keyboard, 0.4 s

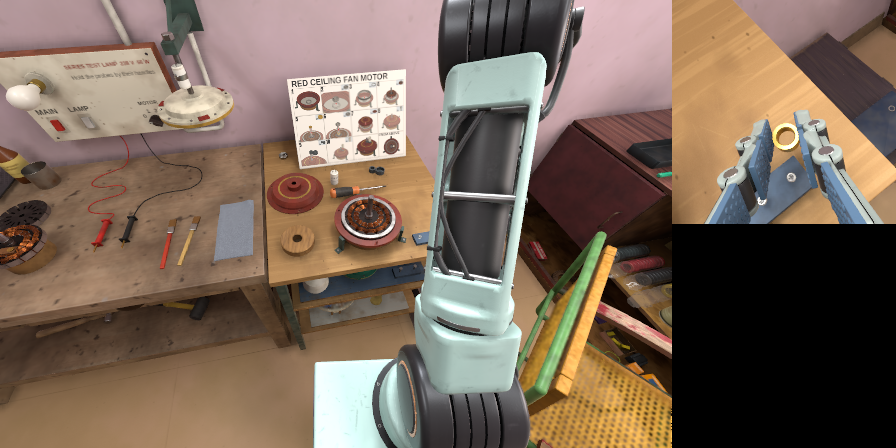R 330 600 508, 16 72 68, 97 0 -22, 23. Base. Camera 669, 0 78 62, 100 0 0

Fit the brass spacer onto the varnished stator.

> a71 r55 s2 k1 q14 x12
